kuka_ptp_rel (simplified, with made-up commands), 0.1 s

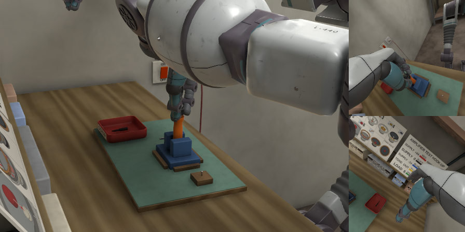R joints 55 136 -24 132 107 -31 29, 535 -450 315, 0 0 -100, 100 0 0, 119, tips 21 -14 152, 30 130 154, 6 130 155. L joints 118 15 -86 106 112 -70 -52, 490 -203 126, 0 1 -100, 76 65 0, 16, tips 22 -40 153, 35 -75 155, 9 -77 154. Torso joints 292. Camera 963 510 451, -51 -78 -37, -84 54 2

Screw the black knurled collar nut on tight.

R: PTP_REL {A1 0.09, A2 -0.09, A3 -0.04, A4 -0.10, A5 0.13, A6 -0.10, A7 -0.19}
L: PTP_REL {A1 1.23, A2 1.46, A3 -1.36, A4 2.60, A5 -4.43, A6 4.45, A7 10.25}
L: GRIP(26.9)
L: SET_thumb({thumb_x -0.6, thumb_y 3.7, thumb_z -0.5})
L: SET_index({index_x -0.4, index_y -4.1, index_z -0.5})
L: SET_middle({middle_x 0.0, middle_y -2.5, middle_z 0.0})
